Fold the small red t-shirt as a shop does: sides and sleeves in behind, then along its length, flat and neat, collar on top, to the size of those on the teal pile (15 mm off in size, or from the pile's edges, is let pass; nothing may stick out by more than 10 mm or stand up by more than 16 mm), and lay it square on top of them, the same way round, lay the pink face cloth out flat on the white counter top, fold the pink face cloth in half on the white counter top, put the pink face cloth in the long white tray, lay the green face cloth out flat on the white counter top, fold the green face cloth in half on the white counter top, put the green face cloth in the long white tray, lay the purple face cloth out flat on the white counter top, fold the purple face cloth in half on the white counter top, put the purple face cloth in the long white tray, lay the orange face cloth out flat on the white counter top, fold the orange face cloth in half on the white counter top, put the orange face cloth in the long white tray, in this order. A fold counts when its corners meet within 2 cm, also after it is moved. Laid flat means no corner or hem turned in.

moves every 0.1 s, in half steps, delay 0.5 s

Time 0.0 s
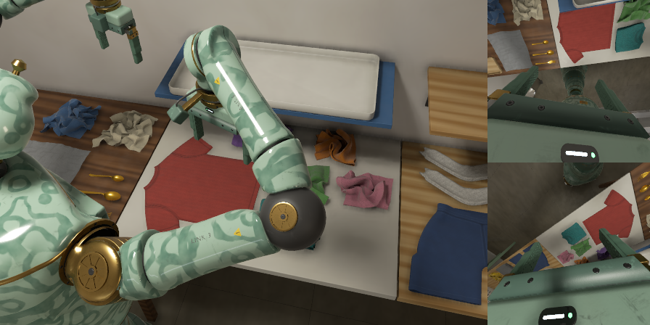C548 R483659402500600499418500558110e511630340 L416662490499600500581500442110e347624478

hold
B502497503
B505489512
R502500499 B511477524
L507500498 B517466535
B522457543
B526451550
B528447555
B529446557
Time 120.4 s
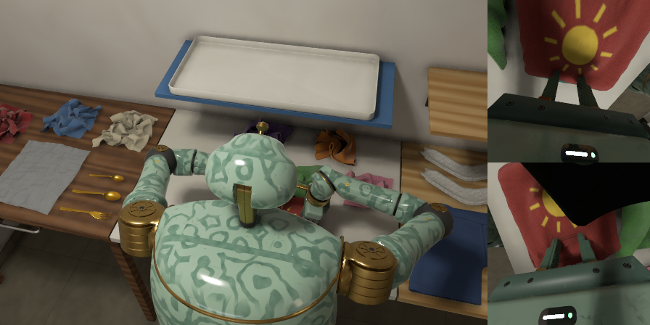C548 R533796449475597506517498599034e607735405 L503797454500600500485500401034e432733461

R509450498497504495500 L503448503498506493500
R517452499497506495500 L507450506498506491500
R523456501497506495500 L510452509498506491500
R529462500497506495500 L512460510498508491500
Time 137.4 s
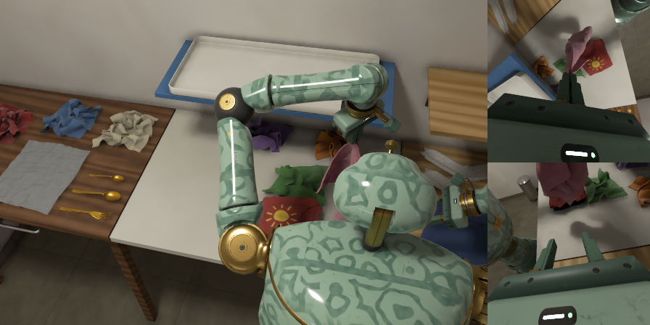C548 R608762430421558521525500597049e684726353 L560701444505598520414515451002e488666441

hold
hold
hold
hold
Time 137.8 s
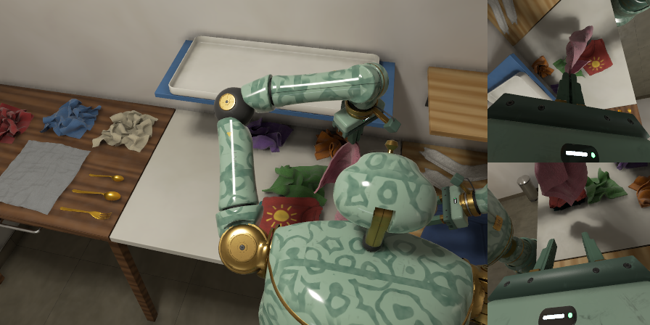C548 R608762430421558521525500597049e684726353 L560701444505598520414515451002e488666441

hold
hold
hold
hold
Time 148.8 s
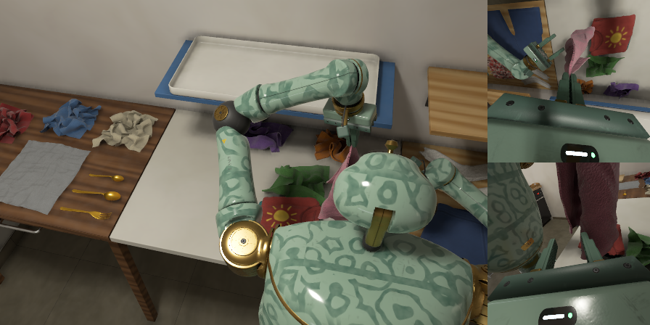C548 R575753433406521474473500596046e664743385 L559701441520598505415515550002e485682447

R477504493500500500486
R467506490
R464508489
R460508488
R458508487
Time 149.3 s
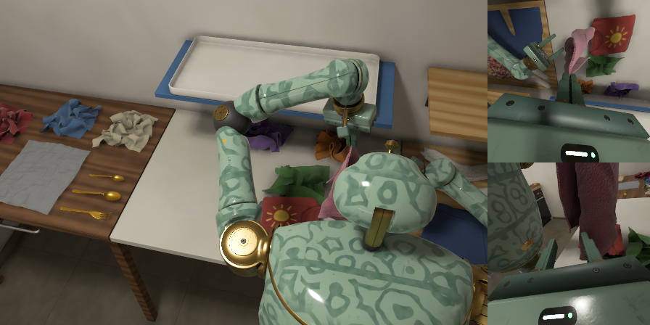C548 R575753433406521474473500596046e663743385 L559701441520598505415515550002e485682447

R460508488
R462508489
R467506490
R471504491
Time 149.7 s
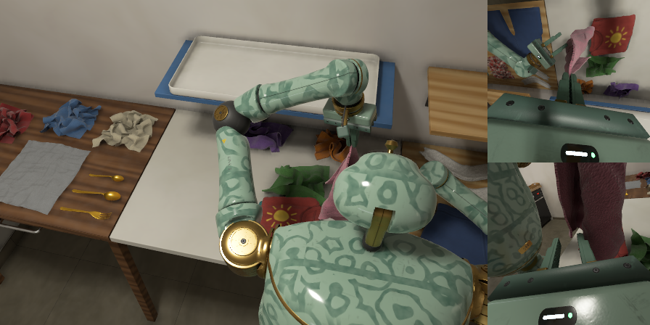C548 R568754431406521473473500596032e661745386 L559701441520598505415515550002e485682447

R483502495
hold
hold
hold
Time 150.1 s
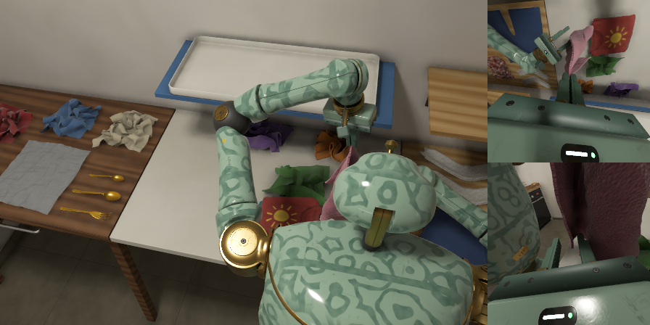C548 R560756429406521473473500596032e657748387 L559701441520598505415515550002e485682447

hold
hold
hold
R500498500500500500489
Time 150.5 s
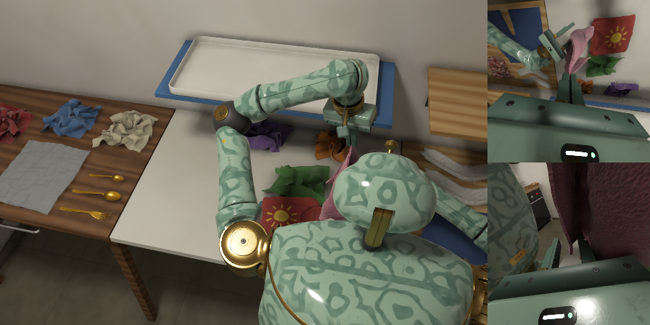C548 R557757428406521473473500596032e656749388 L559701441520598505415515550002e485682447

R500498500500500500478
R498496499
R498496499500500500495
R498496501500500500495
R499496502
hold
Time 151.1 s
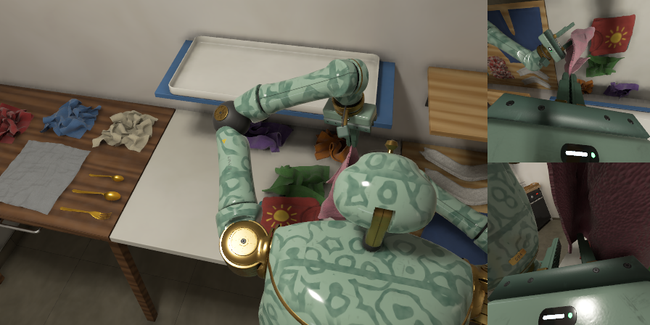C548 R557756428406521474473500596015e656749388 L559701441520598505415515550002e485682447

hold
hold
hold
hold
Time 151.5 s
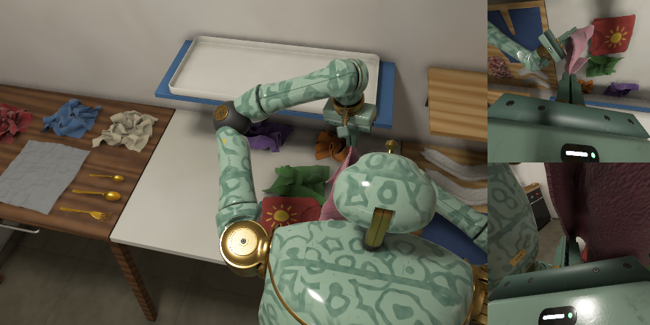C548 R557756428406521473473500596003e656748388 L559701441520598505415515550002e485682447

hold
hold
hold
hold
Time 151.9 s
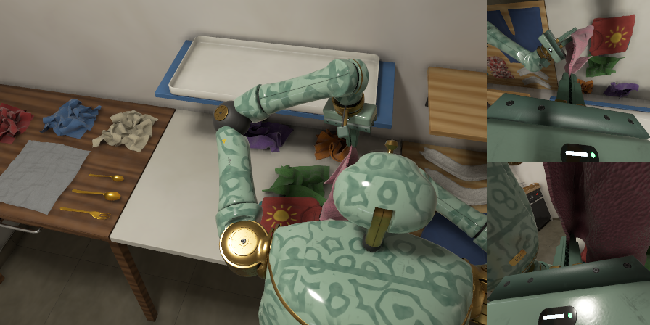C548 R557756428406521474473500596003e656748388 L559701441520598505415515550002e485682447

hold
hold
hold
hold
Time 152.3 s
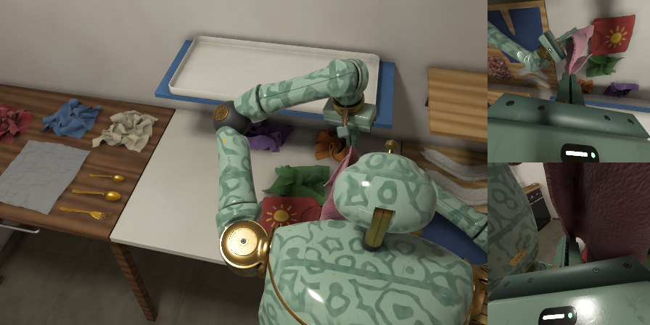C548 R557756428406521474473501596003e656748388 L559701441520598505415515550002e485682447

R509496497502502494500 L498500499499492498500
R522494496503506489500 L495500503495484494500
R528492496505508485500 L494500505493480494500
R530492497505508485500 L494500505492478493500
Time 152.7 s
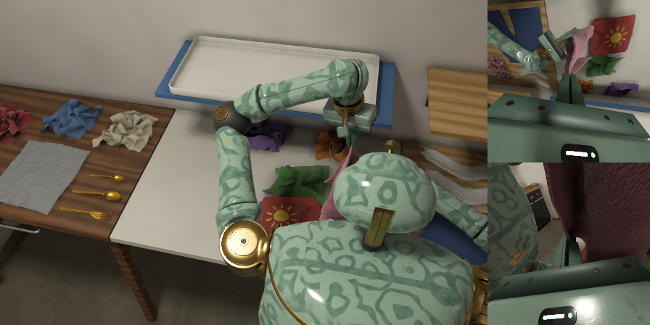C548 R557756428406521474473501596003e656748388 L559701441520598505415515550002e485682447

R532490497503510482500 L494500505492478493500
R534490498503510482500 L493500504492476493500
R534488498504510480500 L493500504492474493500
R536486498506510481500 L493502504492472493500
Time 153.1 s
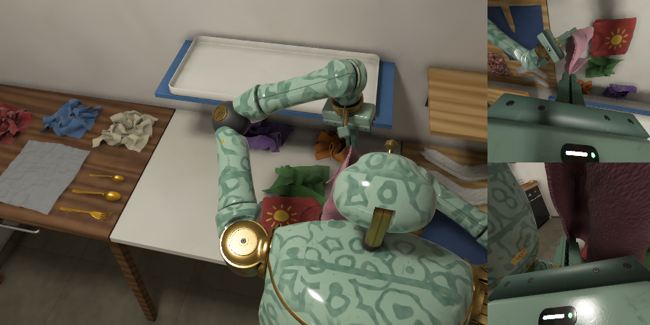C548 R560755428406526476476500597003e660745387 L559701441522597505412518543002e483682447

R535484500506512479500 L492504506490470491500
R537482501504512478500 L494504507490470491500
R537480501505512476500 L492504506490470491500
R537478501505512476500 L492506506490468491500
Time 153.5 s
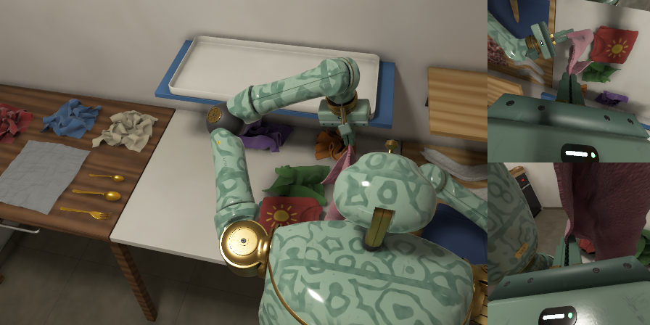C548 R567753428409538483482500598003e667739384 L557701442526597503407524526002e479683447

R535478502505514476500e524450490 L492508506488466490500
R535478502505514476500 L491508508488466490500
R534476504506514475500 L491508508488466490500
R534474506506514475500 L492510506488466490500
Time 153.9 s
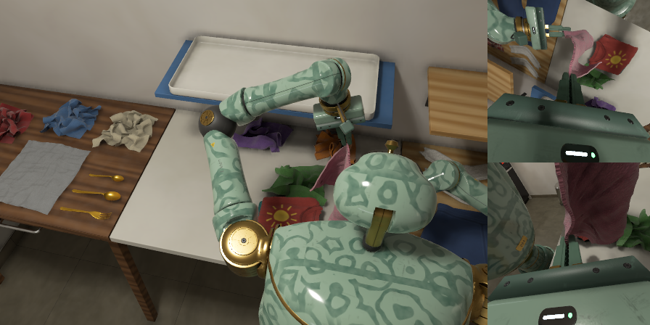C548 R574750428415552493491499600003e673731381 L556702444531595503405531504002e475684447

R532472505507514475500 L492512506488464490500
R532472505506514475500 L491512508488464490500
R529472507506512475500 L491514508488466490500
R527472508506512475500 L489514507488466490500
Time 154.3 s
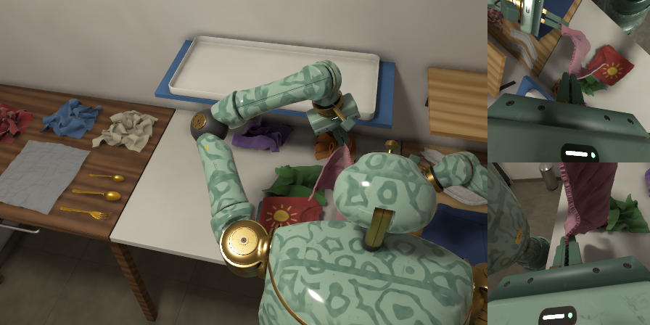C548 R582745429425566503500496600003e677721379 L554704446537593504409537479002e469687446

R524474509506514475500 L491514508488466490500
R522472509506514475500 L491514508488466490500
R520472510505514476500 L492516506488466490500
R518472510507514477500 L492518506490466491500
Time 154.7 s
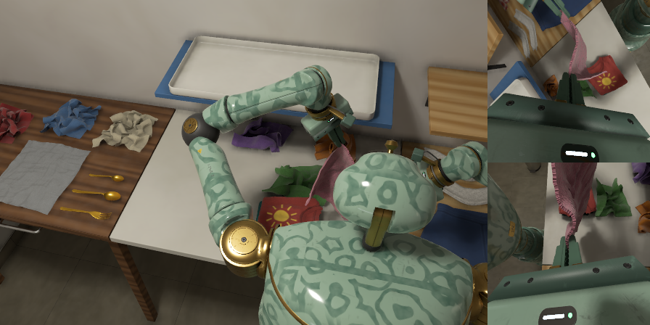C548 R589740430439579513508491599003e678712380 L553706447542591506421540453002e464689444

R516472511507512477500 L491518508490468491500
R514474510505512476500 L492518506490470491500
R511474512504512478500 L492516506490470491500
R511476512506512479500 L494516507490472491500
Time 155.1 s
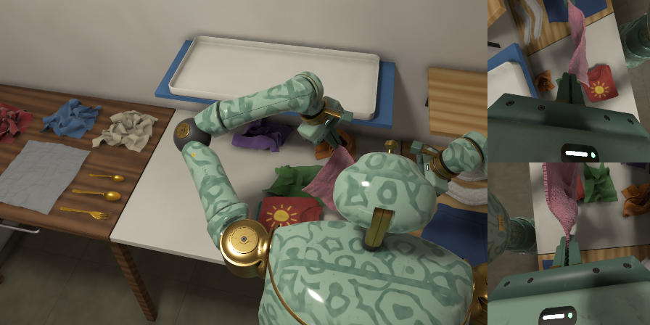C548 R594734432456587521515484598003e677703383 L551710449546588509438540432002e459691443

R509476511506510481500 L494516507492474493500
R505478510503510482500 L494518505492474493500
R503478509503510482500 L494516505493476494500
R503480509505510483500 L494516505493478494500
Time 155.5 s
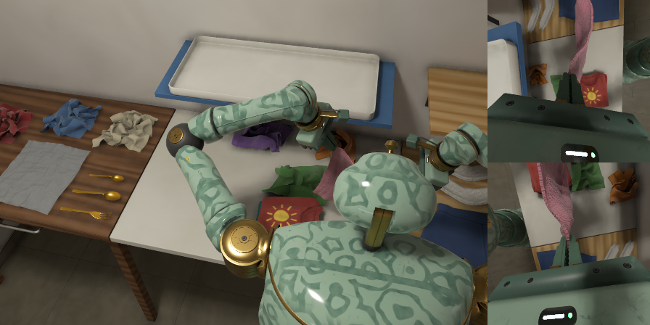C548 R597729435473592528521477595003e673695386 L550714450549586514458538418002e454694441

R502480509505508485500 L494514505493478494500
R502484509504508487500 L495512503493480494500
R500490506 L498508501
L498502499
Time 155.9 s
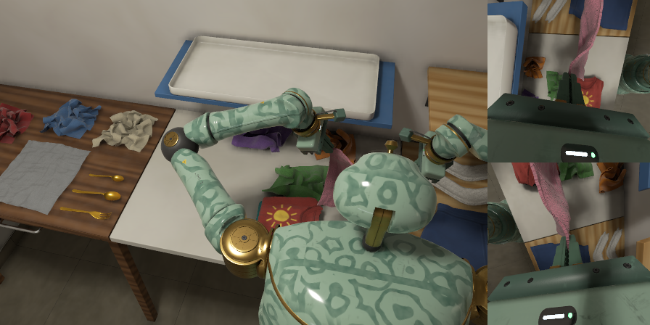C548 R599724437488594532524471593003e669687390 L548718452551584518477534409002e452695439

hold
hold
hold
hold
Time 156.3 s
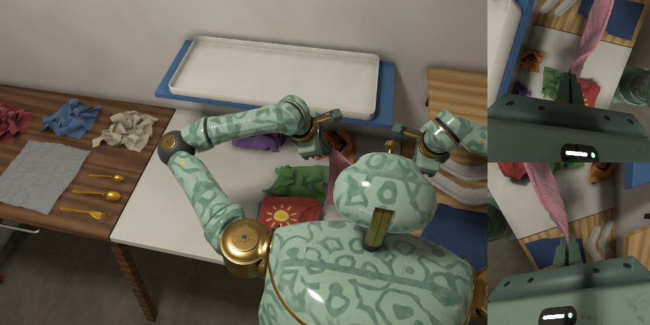C548 R600721439500594535526466590003e665681392 L547721453551583522492530405002e450696438

hold
hold
hold
hold
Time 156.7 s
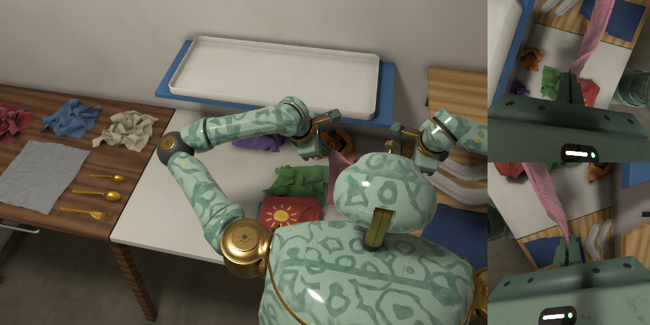C548 R600721439500594535526466590003e665681392 L547721453551583522492530405002e450696438

hold
hold
hold
hold
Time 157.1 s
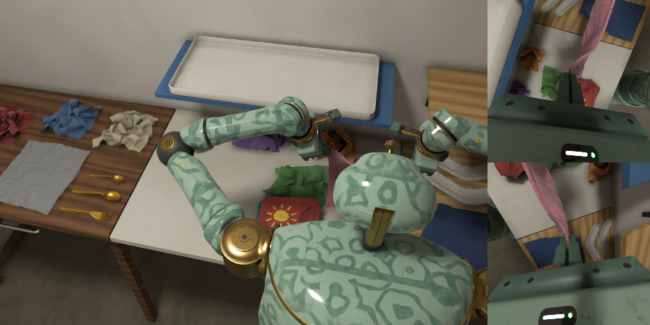C548 R600721439500594535526466590003e665681392 L547721453551583522492530405002e450696438

hold
hold
hold
hold
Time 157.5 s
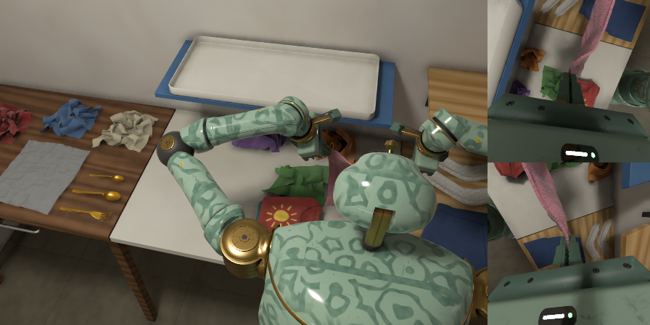C548 R600721439500594535526466590003e665681392 L547721453551583522492530405002e450696438

hold
hold
hold
B500501500
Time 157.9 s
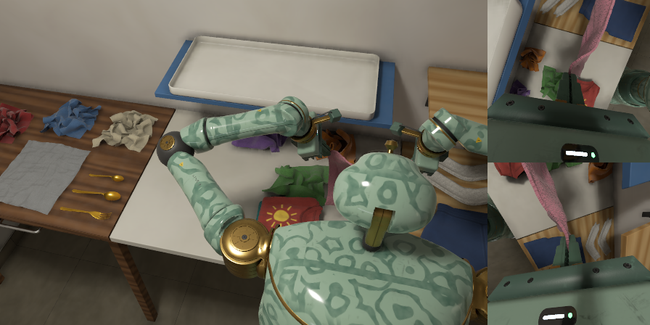C548 R600721439500594535526466590003e665681392 L547721453551583522492530405002e450696438

B499505500
B498510500
R496498499 B498516500
B497521500
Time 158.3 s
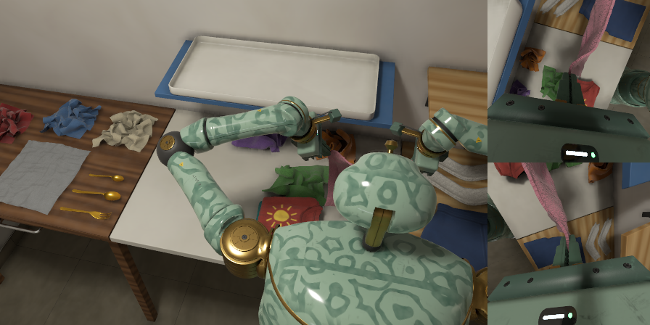C548 R600721439500594535526466590003e665681392 L547721453551583522492530405002e450696438

B497526499
L498500499 B496530499
B495535500
B494539500
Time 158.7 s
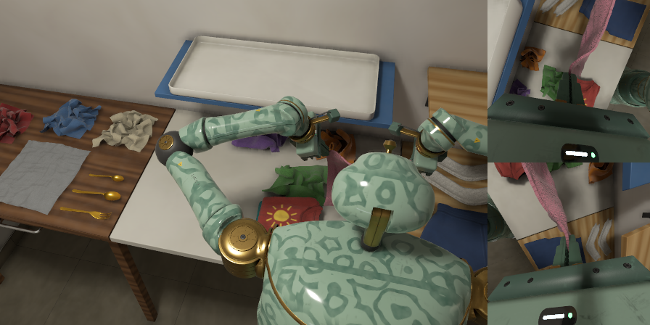C548 R597721440500594535526466590003e661681392 L545721453551583522491530405002e446696439

B494543500
B494546499
B493549499
B493552500
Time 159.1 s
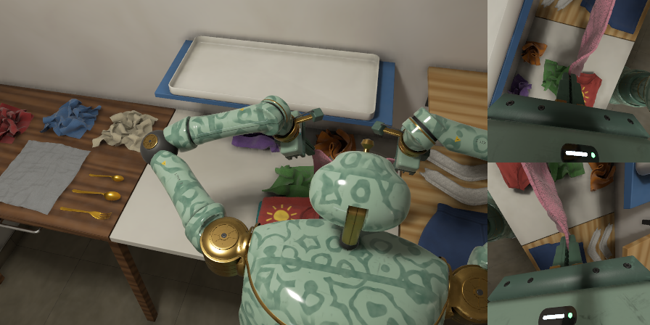C548 R586721441500594535527466590003e649681394 L534721455551583522491530405002e434697440

B492555500
B492556500
B492557499
B492558499
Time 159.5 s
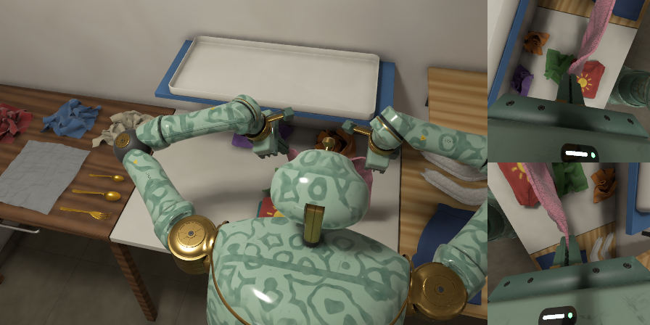C548 R567721443500594535527466590003e630681396 L515721457551583522491530405002e415697443

B492559499
B492559500
B492558500
B492557500
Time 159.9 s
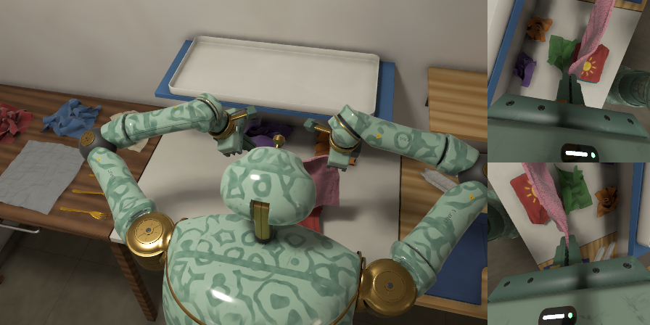C548 R544721446501594535527466590003e607681398 L492721459551583522491530405002e392697446

B492556499
B492554499
B492551500
B493548500
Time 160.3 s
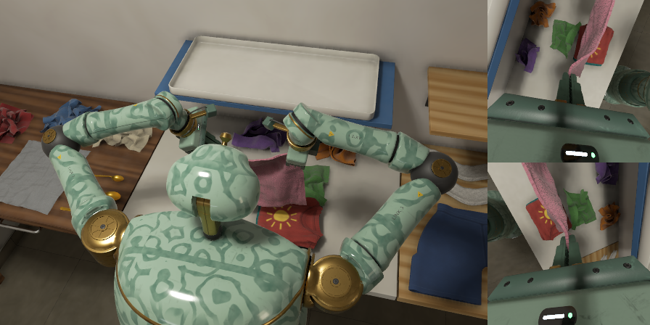C548 R520721449501594535527466590003e582681401 L468721462551583522491530405002e367697449

B494545500
B495541499
B495537499
B495533500
